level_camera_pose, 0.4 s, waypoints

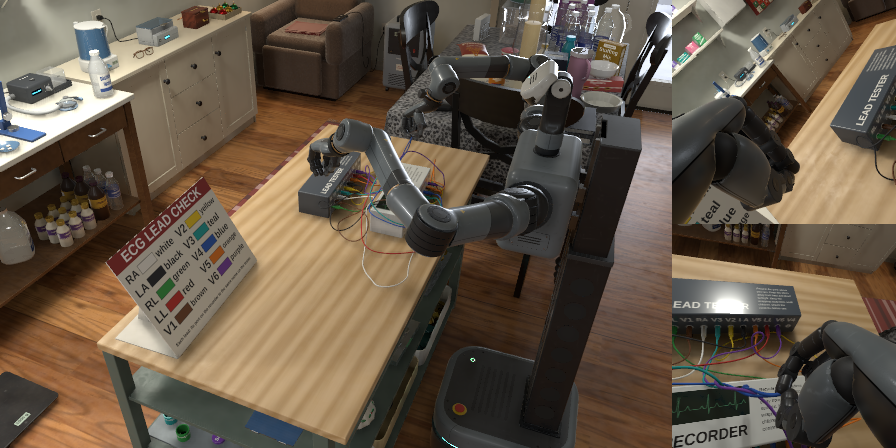R 243 890 1765, -7 94 -34, -57 24 78, 0, tips 15 41 106, 24 47 108, 6 45 64, -14 43 56. L -31 835 1467, -11 98 16, 59 20 -78, 0, tips 14 -41 121, 24 -50 125, 6 -51 125, -13 -52 121. Base. Camera 1129, 0 57 82, 100 0 0
R561723691493594466443524578000t500500500i500500500m500500500r500500500 L492709617489598516559520422000t500500500i500500500m500500500r500500500 B500500500

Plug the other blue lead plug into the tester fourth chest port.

R560720689493594466443524578000t505515492i499487489 Lt501500500i500496501m500502499
